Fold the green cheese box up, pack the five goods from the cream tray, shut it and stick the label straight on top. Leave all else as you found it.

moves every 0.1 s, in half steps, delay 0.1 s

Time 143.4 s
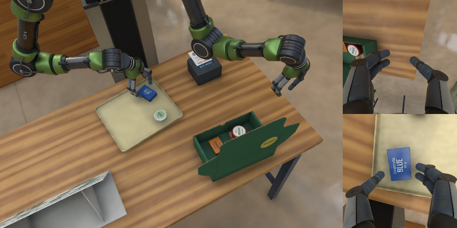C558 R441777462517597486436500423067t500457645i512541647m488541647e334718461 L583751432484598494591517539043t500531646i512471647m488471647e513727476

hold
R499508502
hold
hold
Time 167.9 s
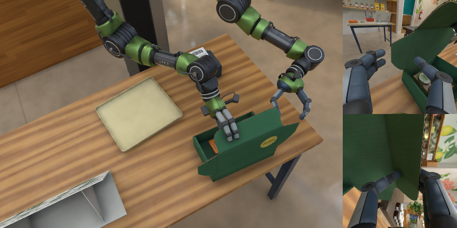C558 R525721366538515409506401486001t500494641i512512644m488512644e433700461 L579737396485518403401500515062t500540646i512461647m488461647e538699494

R500548500458496482500t500500501i500491497m500491497
Rt500502499i500492497m500491497
hold
Rt500502499
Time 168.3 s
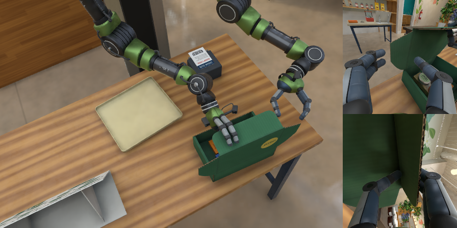C558 R526727365538485409494401514002t500496641i512514646m488514646e431701463 L579737396485518403401500516062t500540646i512461647m488461647e538699494

hold
hold
hold
R497498501500500500500
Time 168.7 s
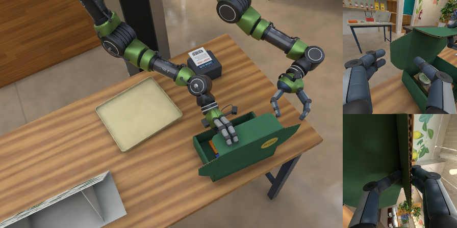C558 R526727365538484409493401515000t500497640i512514646m488514646e431701463 L579737395485518403401500516062t500540646i512461647m488461647e538699494

hold
Rt500502499i500489496m500489496
Ri500490497
hold
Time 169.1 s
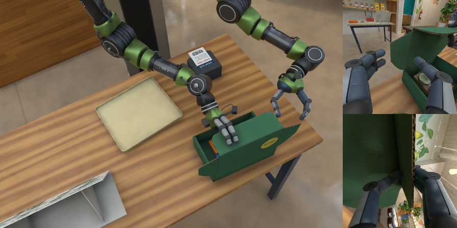C558 R526727365538484409493401515000t500497640i512513645m488513646e431701463 L579737396485518403401500516062t500540646i512461647m488461647e538699494

R499506502m500490497
R498512504
R498514504
hold
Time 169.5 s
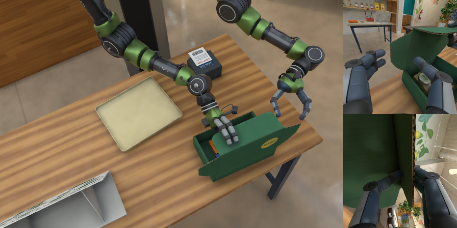C558 R526727365538484409493401515000t500497640i512513646m488513646e431701463 L579737396485518403401500516062t500540646i512461647m488461647e538699494

R498512504i500490496
Rt500502500m500489496
hold
Ri500489496
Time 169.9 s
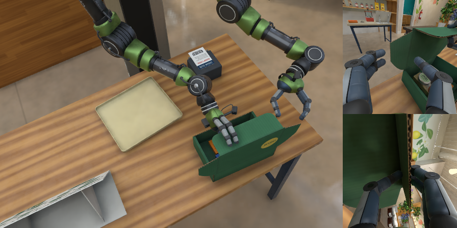C558 R526727365538483409493401515000t500498640i512513646m488513646e431701463 L579737396485518403401500516062t500540646i512461647m488461647e538699494

Ri500490496m500490496
R498508504t500501499i500495498m500495498
R498506505t500499500i500501500m500501500
R493500510t500498500i500501500m500501500
R489492519t500496501i500501500m500501500
R480490531502500501500t500495501i500501499m500501499
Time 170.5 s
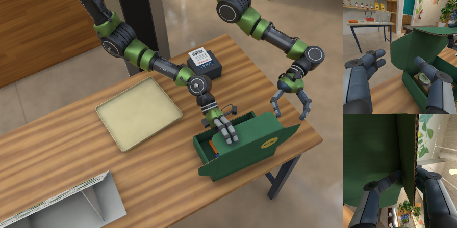C558 R525728366538484409493401515004t500497640i512518647m488518647e431702463 L579737395485518403401500516062t500540646i512461647m488461647e538699494

R472492540504500502500t500486503i500506499m500506499
R457498549513502501500t500476504i500516499m500516499
R441504555527506499500t500473504i500523499m500522499
R433514549545508496500t500478502i500517500m500523498
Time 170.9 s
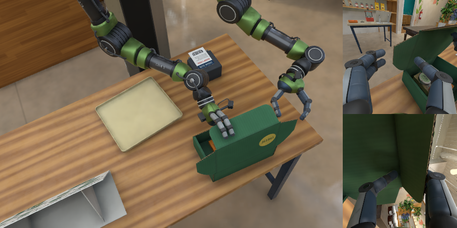C558 R522727371538487409494401512025t500483644i512525647m488525647e425704467 L579737396485518403401500516062t500540646i512461647m488461647e538699494

R432522536562510492500i500507500m500518498
R439526515574506486500t500494500m500511498
R446524498580504481500t500497500i500498500m500499500
R453520482579498473500i500497500m500491501
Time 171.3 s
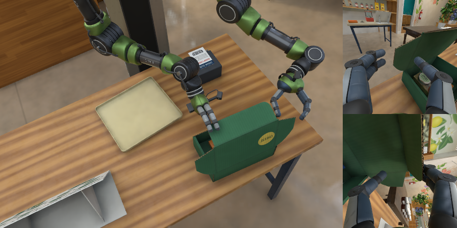C558 R511730377534514407491402482067t500462646i512543647m488549645e417707472 L579737396485518403401500516062t500540646i512461647m488461647e538699494

R458512471578496466500i500495500m500490502
R459508460574492456500i500494500
R460506456568492449500i500494500
R461504455561492441500i500498500
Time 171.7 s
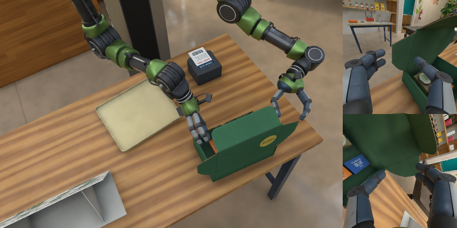C558 R504734374541547422476423441063t500460646i512540647m488541646e415707467 L579737395485518403401500516062t500540646i512461647m488461647e538699494

R462504457553492434500i500500499m500499500
R461506459545494428500i500501500
R460508461536498422500
R462508462528502421500
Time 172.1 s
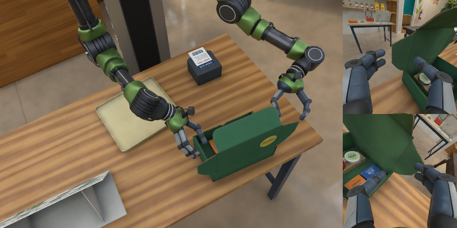C558 R499736367562552441458458420062t500460646i512538646m488539647e412706460 L579737395485518403401500516062t500540646i512461647m488461647e538699494

R466508463519506421500
R471506468513508431500
R476504474506508446500
R485502485504506467500
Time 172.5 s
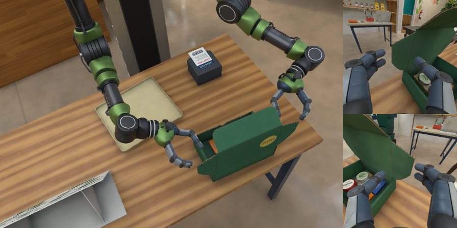C558 R494737361579529445445491417062t500460646i512539647m488539647e408705456 L579737395485518403401500516062t500540646i512461647m488461647e538699494

hold
hold
R497498501499500497500
hold
